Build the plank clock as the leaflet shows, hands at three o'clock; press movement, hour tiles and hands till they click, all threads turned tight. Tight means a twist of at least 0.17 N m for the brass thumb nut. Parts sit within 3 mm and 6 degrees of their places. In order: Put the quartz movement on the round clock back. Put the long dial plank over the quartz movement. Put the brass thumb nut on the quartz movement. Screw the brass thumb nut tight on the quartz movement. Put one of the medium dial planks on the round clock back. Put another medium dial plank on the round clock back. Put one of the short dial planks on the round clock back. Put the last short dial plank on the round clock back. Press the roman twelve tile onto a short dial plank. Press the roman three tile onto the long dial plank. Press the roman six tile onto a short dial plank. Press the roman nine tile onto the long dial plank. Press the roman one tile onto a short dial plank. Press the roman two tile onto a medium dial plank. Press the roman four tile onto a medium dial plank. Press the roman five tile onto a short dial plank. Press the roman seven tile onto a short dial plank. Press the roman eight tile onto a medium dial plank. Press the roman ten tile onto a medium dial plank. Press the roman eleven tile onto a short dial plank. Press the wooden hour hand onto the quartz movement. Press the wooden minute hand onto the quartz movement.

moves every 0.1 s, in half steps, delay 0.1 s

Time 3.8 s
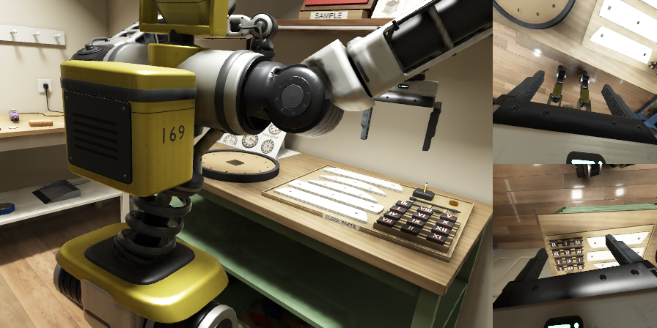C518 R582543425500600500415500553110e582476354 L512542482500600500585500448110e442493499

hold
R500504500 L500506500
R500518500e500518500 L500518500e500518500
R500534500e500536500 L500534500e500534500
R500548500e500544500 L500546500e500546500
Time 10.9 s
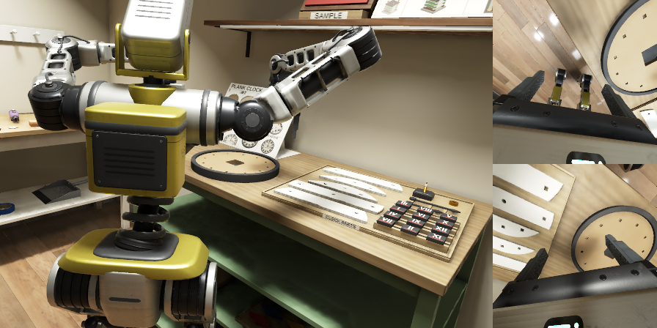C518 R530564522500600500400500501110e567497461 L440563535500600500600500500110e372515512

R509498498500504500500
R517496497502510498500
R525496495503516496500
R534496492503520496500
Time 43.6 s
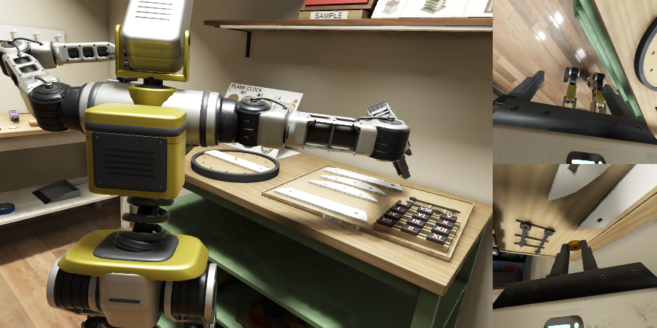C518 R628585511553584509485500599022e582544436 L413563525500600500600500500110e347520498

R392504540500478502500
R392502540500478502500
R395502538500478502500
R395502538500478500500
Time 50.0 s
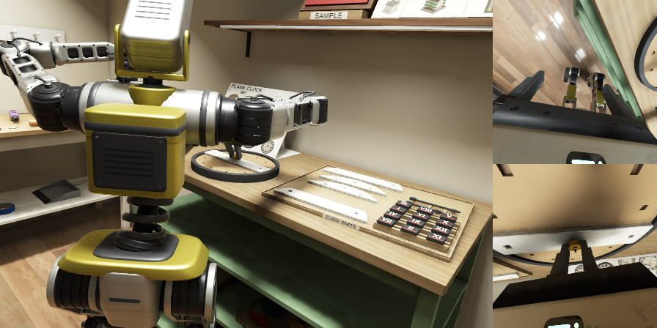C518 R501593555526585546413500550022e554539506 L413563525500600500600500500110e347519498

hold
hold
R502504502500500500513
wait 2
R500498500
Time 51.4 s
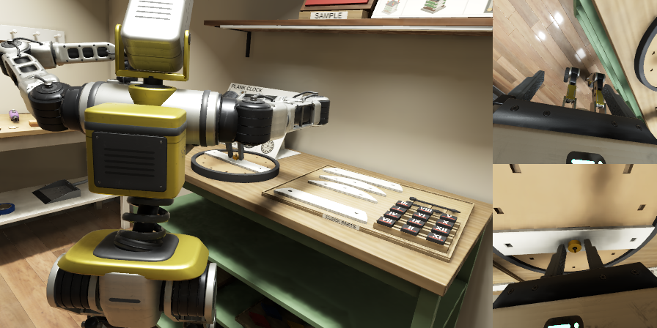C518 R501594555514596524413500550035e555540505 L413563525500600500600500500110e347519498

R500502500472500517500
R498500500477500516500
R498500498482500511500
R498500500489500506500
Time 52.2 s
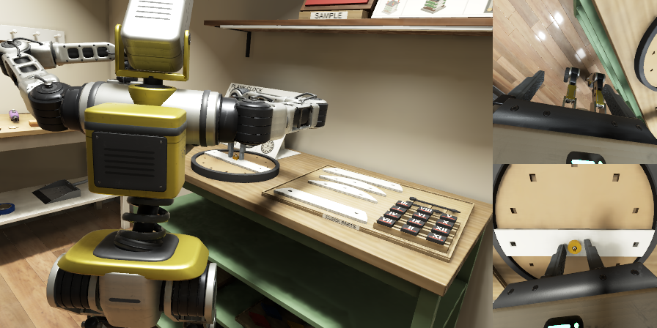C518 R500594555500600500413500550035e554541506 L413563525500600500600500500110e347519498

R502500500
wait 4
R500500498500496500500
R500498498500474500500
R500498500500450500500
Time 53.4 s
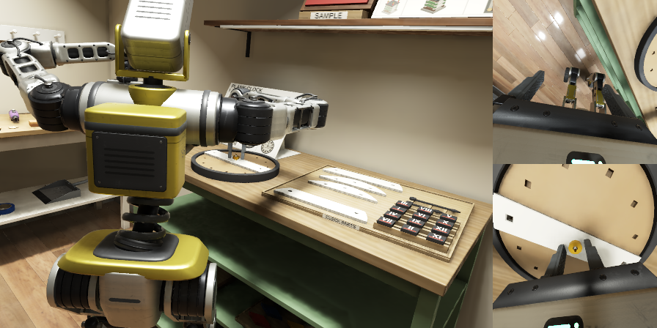C518 R501594554500600500401500484035e554542506 L413563525500600500600500500110e347519498

R500500500500420500500e502494500
R500500500500436500500
R500498500500462500500
hold
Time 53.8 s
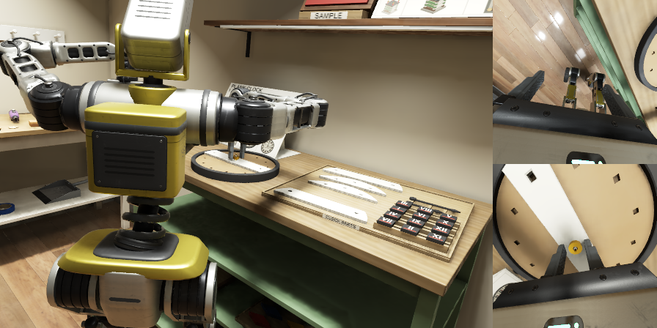C518 R501594554500600500418500442035e554541506 L413563525500600500600500500110e347519498

hold
R500500500500500500465
hold
hold
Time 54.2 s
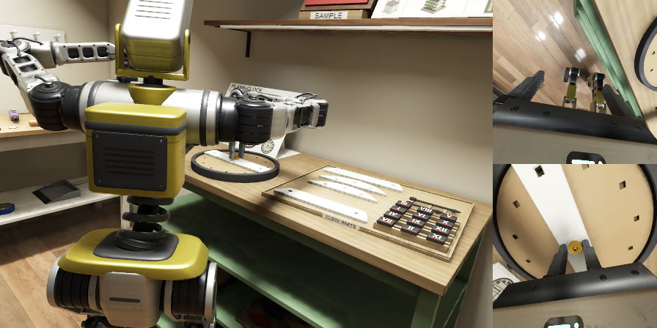C518 R500594554500600500420500440024e554541506 L413563525500600500600500500110e347519498

hold
R502502500500506500500
R502502500500530500500
R502502500500558500500
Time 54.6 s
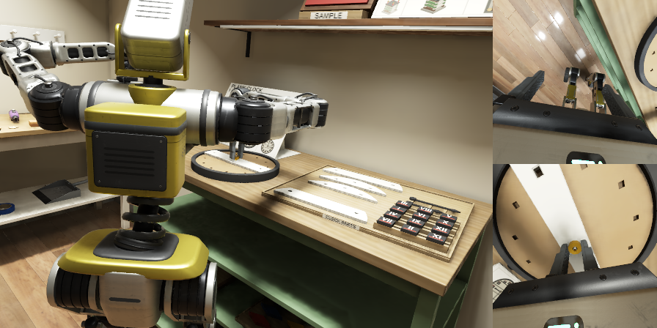C518 R500594554500600500415500448024e554541506 L413563525500600500600500500110e347519498

R502502502500584500500
R502502502500600498500
R502502502500608498500
R502502500500610500500
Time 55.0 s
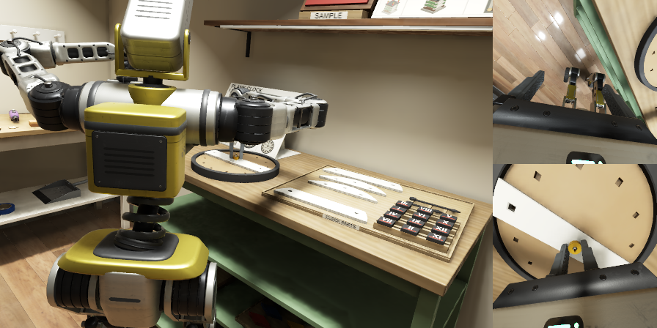C518 R500594554500600500401500514024e554541506 L413563525500600500600500500110e347519498

R502502500500610500500e502494500
R502502500500610500500
R502502500500610500500
R502502500500608500500
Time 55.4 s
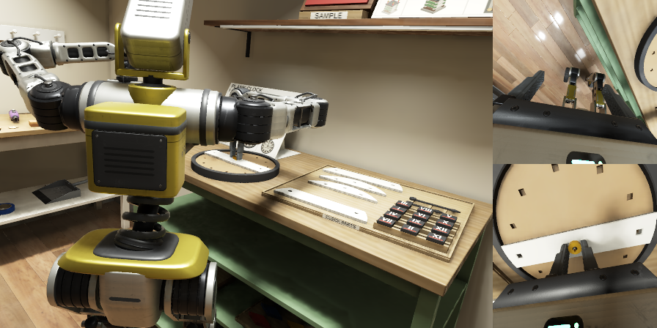C518 R500594554500600500442500581024e554541506 L413563525500600500600500500110e347519498

R504502501500608500500
R504502501498610500500
R504502501498610500500
R504502501500610500500e502496500
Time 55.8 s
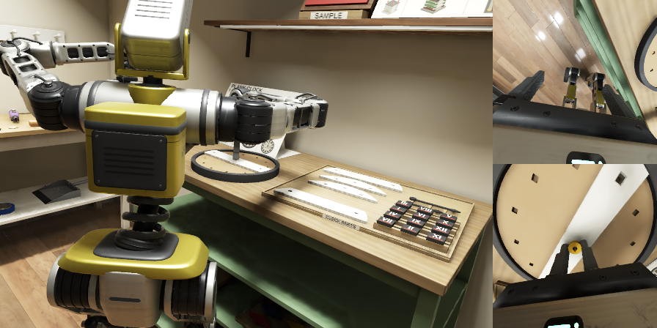C518 R500594554499600500528500596024e554541506 L413563525500600500600500500110e347519498

R504502501500610498500
R502502498498610500500
R502502498498610500500
R502502498498610500500
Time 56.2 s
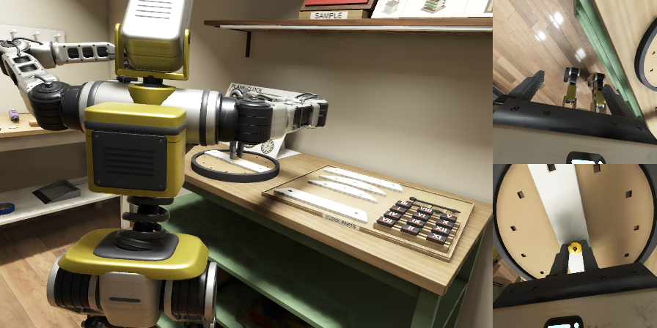C518 R500594555500600501584500555024e554541506 L413563525500600500600500500110e347519498

R502502498498608500500
R502502498498608500500e500494500 Le500500498
R502502498498610500500
R502502498500610500500
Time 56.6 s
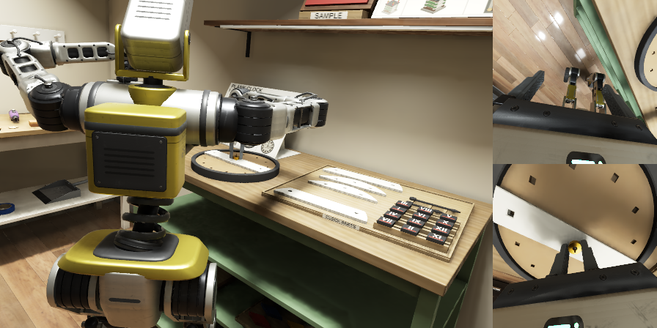C518 R500594555500600500597500478024e554540506 L413564525500600500600500500110e347519497

R502502498500608500500
R502502498498608500500
R500502498498610500500
R500502500500610500500
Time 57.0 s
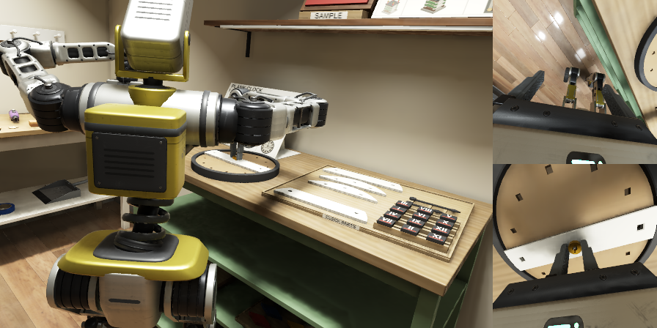C518 R501594554500600500551500414024e554541506 L413563525500600500600500500110e347519497

R500502500500608500500e500498500
R500502500500606502500
R500502500500594500500
R500502500500574500500
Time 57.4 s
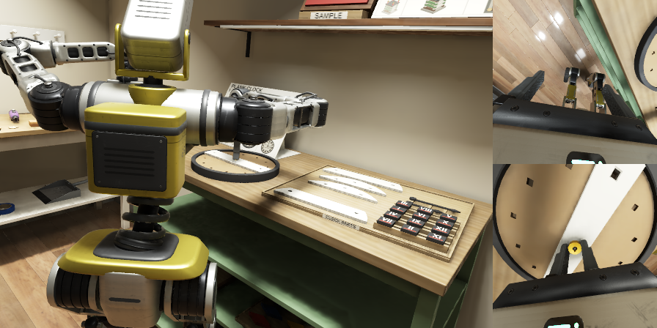C518 R501594554500600500471500404024e554541506 L413563525500600500600500500110e347519497

R500502500500542500500
hold
R500502500500502500500
hold
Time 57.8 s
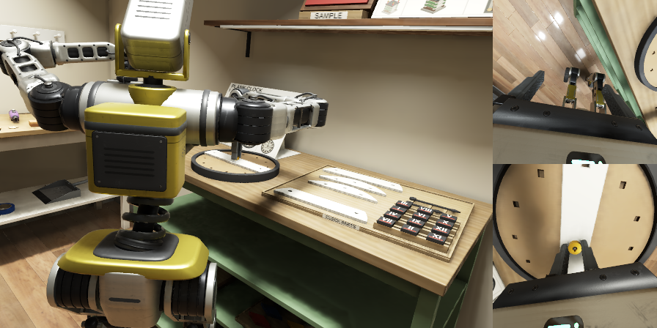C518 R501594554500600500460500408024e554541506 L413563525500600500600500500110e347519497

R500502500500500500511
hold
hold
R500498500
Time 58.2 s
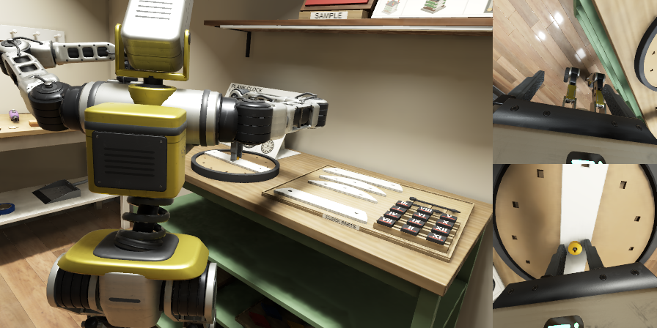C518 R501595554500600500460500408035e554541506 L413563525500600500600500500110e347519497

R500498500500494500500
R500498500500470500500
R500500500500442500500
R500500500500418500500
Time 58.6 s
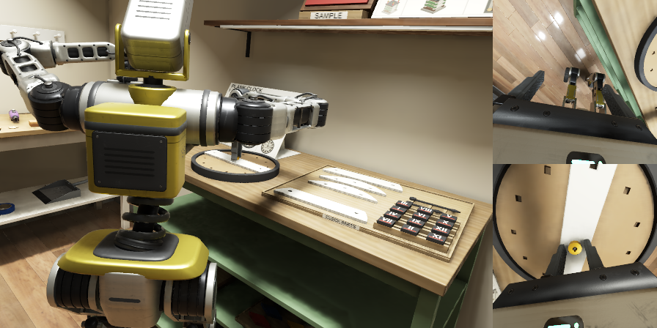C518 R501594554500600500481500402035e554541506 L413563525500600500600500500110e347519497

R500500500500400500500e500494500 Le500502500
R500500500500392500500
R500500500500392500500
R500500502500392500500
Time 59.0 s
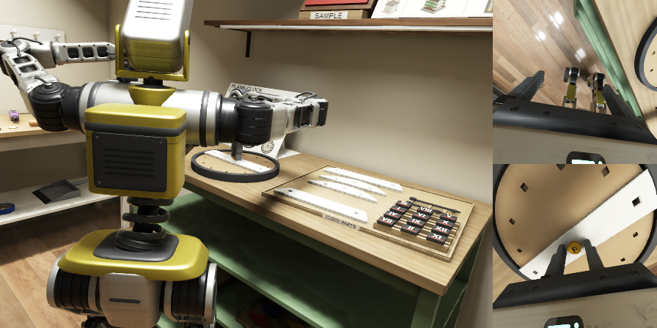C518 R501594554500600500554500416035e554541506 L413563525500600500600500500110e347519497

R500500502500392500500
R500500500500392500500
R500500500500392500500
R500500500500392500500
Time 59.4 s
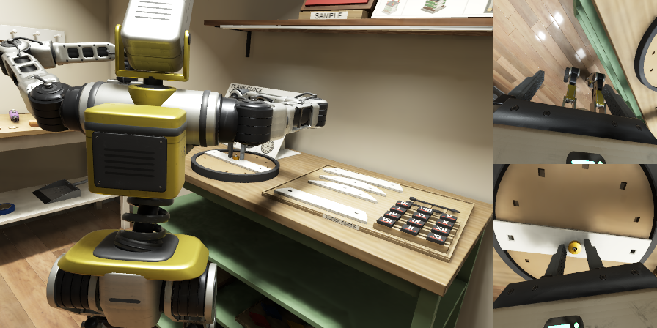C518 R501594554500600500598500481035e554541506 L413563525500600500600500500110e347519497

R500500500500390500500
R500500498500390500500e502496500
R502500500500392500500
R500500500500392500500
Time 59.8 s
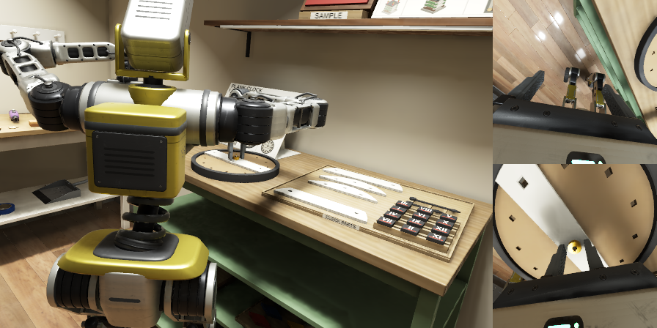C518 R501594554500600500582500558035e554541506 L413563525500600500600500500110e347519498

R500502500500392500500
R500500500500392500500
R500500500500392500500
R500500500500392500500
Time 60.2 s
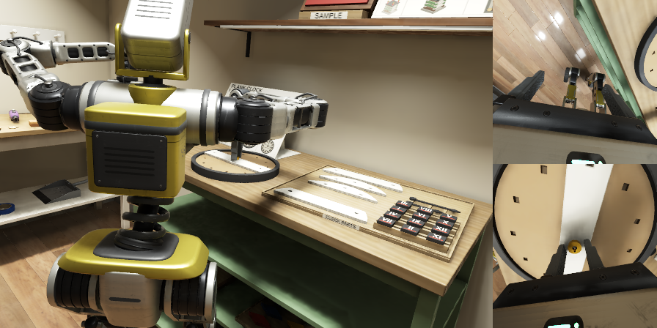C518 R501594554500600500516500599035e554541506 L413563525500600500600500500110e347519497

R500500500500390500500
R500500500500390500500e502494500
R500500500500392500500
R500498500500392500500
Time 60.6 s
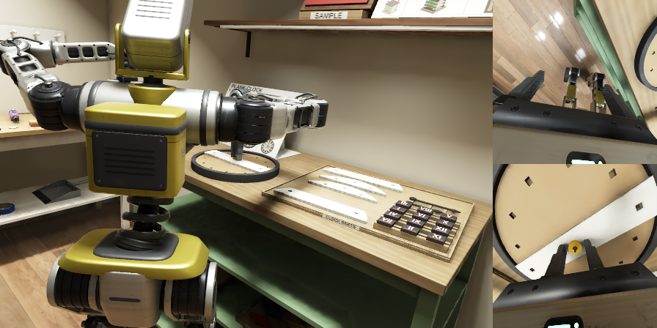C518 R501594554500600500439500579035e554541506 L413563525500600500600500500110e347519497

R500500500500392500500
R500500500500392500500
R500500500500392500500
R500500500500392500500
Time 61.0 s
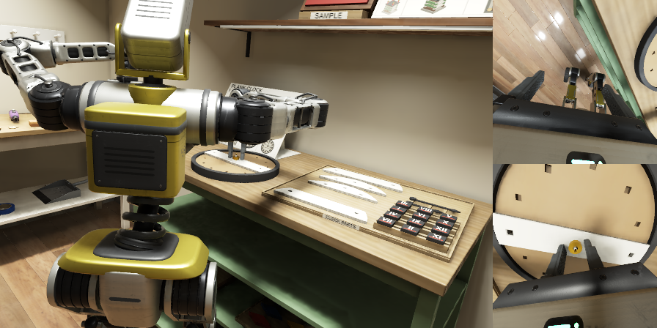C518 R501594554500600500401500511035e554541506 L413563525500600500600500500110e347519497

R500500500500394500500
R500500500500406500500
R500500500500426500500
R500500500500458498500
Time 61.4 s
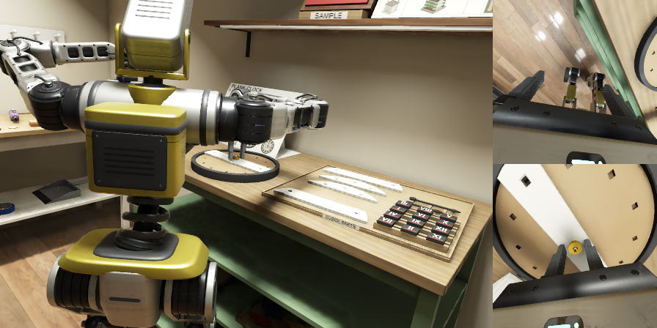C518 R501594554500600500416500446035e554542506 L413563525500600500600500500110e347519497

R500500500500484498500
hold
R500500500500500500465
hold
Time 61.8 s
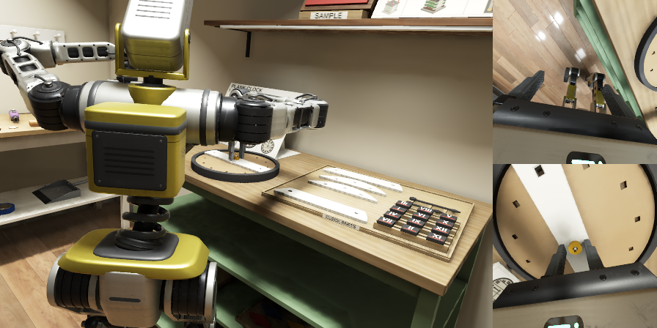C518 R501594554500600500420500440023e554542506 L413563525500600500600500500110e347519497

hold
hold
R500500502500506500500
R500500502500530500500
R500500502500558500500e502494500
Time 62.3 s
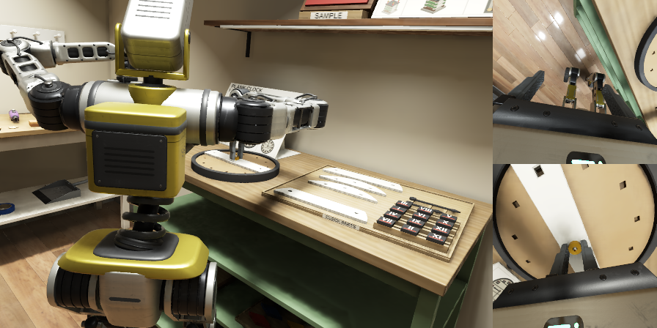C518 R501594554500600500415500448023e554542506 L413563525500600500600500500110e347519497

R502500502500584500500
R502500502500602500500
R502500502500608500500
R502500502502610500500
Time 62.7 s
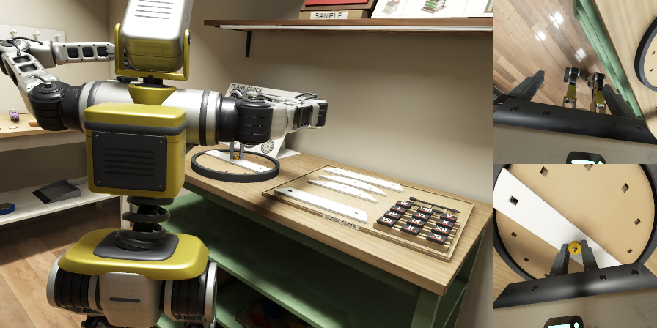C518 R500594554500600500400500504023e554541506 L413563525500600500600500500110e347519497

R502500502502610500500
R502500502500610500500e502496500
R502500500500610500500
R502500500500610500500
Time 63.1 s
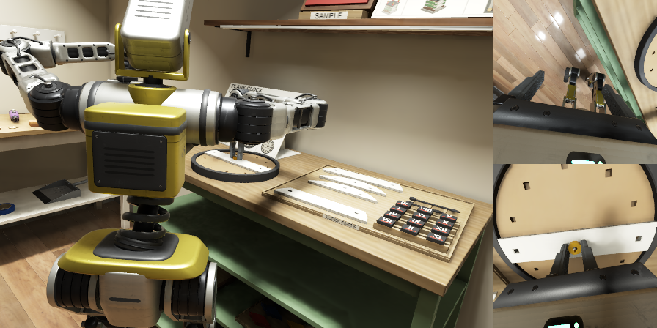C518 R500594554500600500434500575023e554541506 L413563525500600500600500500110e347519497

R504500501500610500500
R504500501500610500500
R504500501500610500500
R504500501500610498500e502494500
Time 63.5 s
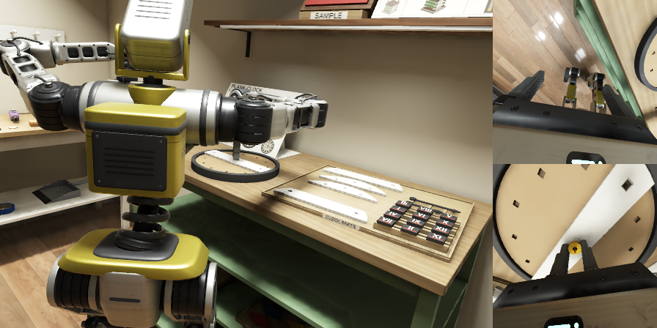C518 R500595554499600500508500600023e554542506 L413563525500600500600500500110e347519497

R504500501500610498500
R502500498500610500500
R502500498500610500500
R502500498498610500500
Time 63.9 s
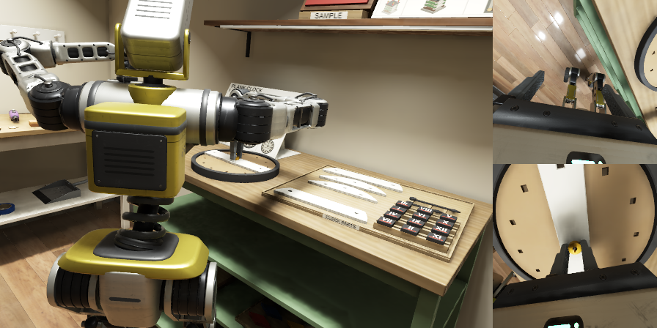C518 R500595555499600501578500563023e554541506 L413563525500600500600500500110e347519498

R502500498498610500500
R502500498498608500500e500494500 Le500500498
R502500498500608500500
R502500498500610500500
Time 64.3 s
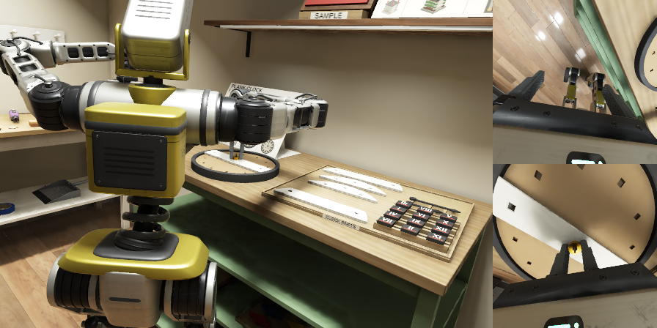C518 R500595555500600500599500488023e554541506 L413564525500600500600500500110e347519497

R500500498498610500500
R500500498498608500500
R500500498500608500500
R500500498500608500500
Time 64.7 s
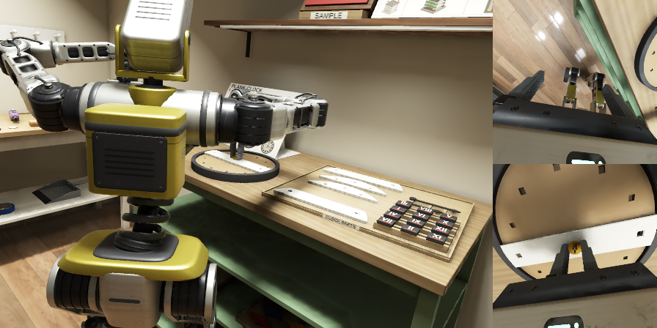C518 R501595555500600500560500420023e554541506 L413563525500600500600500500110e347519497

R500500498500608500500e500492498
R500500500500606500500
R500500500500594502500
R500500500500574502500
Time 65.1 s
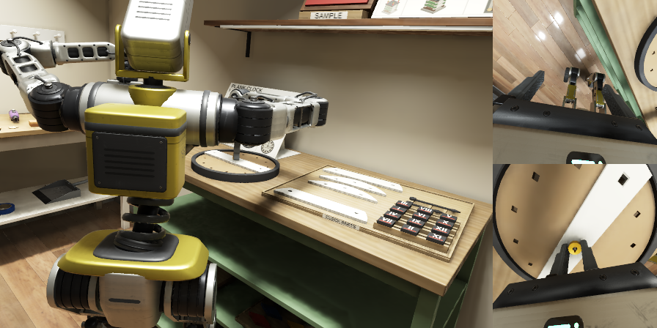C518 R501595554500600500486500401023e554540506 L413563525500600500600500500110e347519497

R500500500500544500500
hold
hold
hold
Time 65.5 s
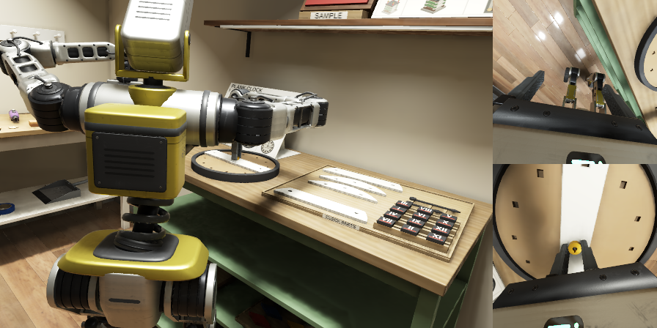C518 R501595554500600500460500408023e554540506 L413563525500600500600500500110e347519497

R500500500500500500512
hold
hold
hold
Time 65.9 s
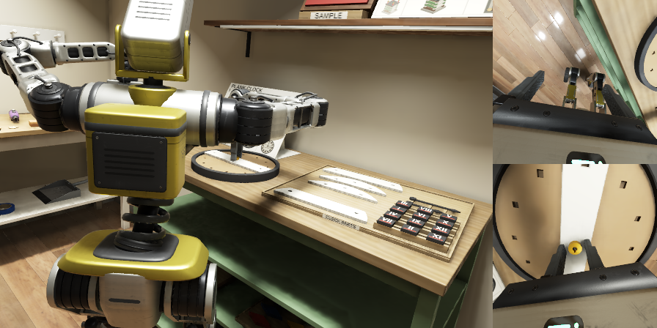C518 R501595554500600500460500408035e554540506 L413563525500600500600500500110e347519497

R500500500500484500500
R500500500500456500500
R500500500500428500500
R500500500500406500500
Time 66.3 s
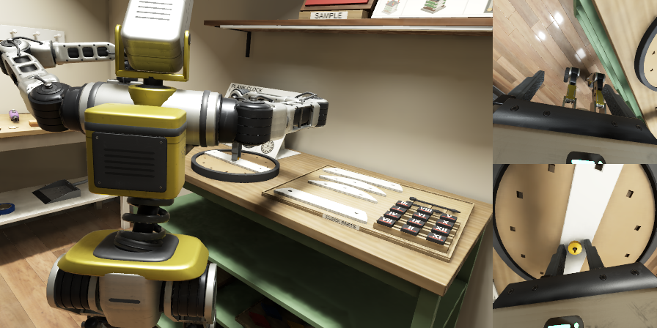C518 R501595554500600500498500400035e554541506 L413563525500600500600500500110e347519497

R500500500500396500500
R500500500500392500500
R500500500500392500500
R500500500500392500500
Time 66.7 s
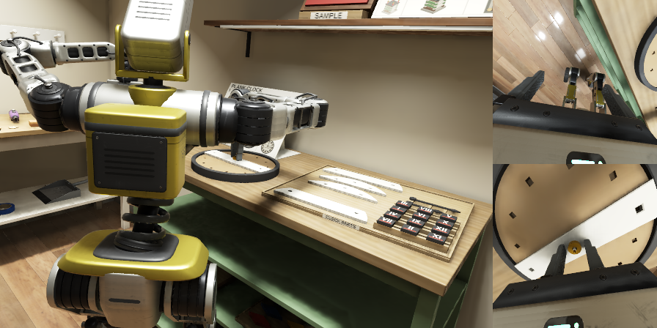C518 R501595554500600500570500428035e554541506 L413563525500600500600500500110e347519497

R500500500500392500500e500496500
R500500500500392500500 Le500506502
R500500500500390500500
R500502500500390500500
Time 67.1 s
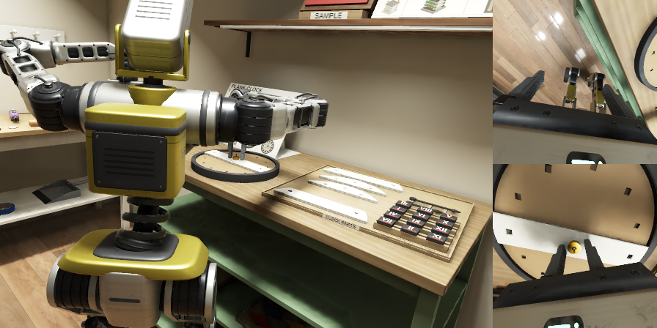C518 R501595554500600500600500491035e554541506 L413564525500600500600500500110e347520498

R500500500502392500500e498494500
R500500500500392500500
R500498500500392500500
R500500500500392500500
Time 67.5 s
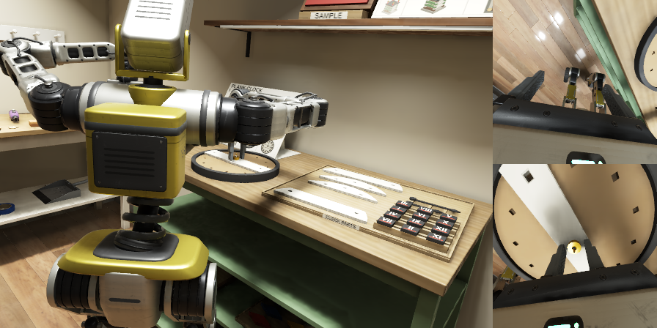C518 R501595554500600500576500565035e554541506 L413563525500600500600500500110e347519498

R500500500500392500500
R500500500500392500500
R500500500500390500500
R500500500500390500500
